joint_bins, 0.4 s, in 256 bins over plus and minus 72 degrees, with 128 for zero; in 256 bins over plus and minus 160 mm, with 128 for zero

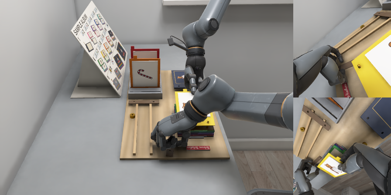R joints 77 61 -99 109 120 -31 122, 496 -22 85, -10 97 -24, 2 -24 -97, 0, tips 16 39 124, 24 55 125, 6 55 124, -14 43 56. L joints 53 60 -89 109 19 -59 99, 562 170 12, 0 -1 -100, -99 -16 0, 11, tips 17 -27 107, 26 -65 109, 6 -44 75, -13 -40 67. Torso joints 671. Base. Camera 551 816 582, 10 -84 -53, -99 -11 -1

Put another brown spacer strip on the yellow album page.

128 128 128 128 128 128 128 0 128 128 128 128 128 128 128 128 128 128 128 128 128 128 128 127 127 128 128 30 128 128 128 128 128 128 128 128 128 128 128 128 128 128 128 128
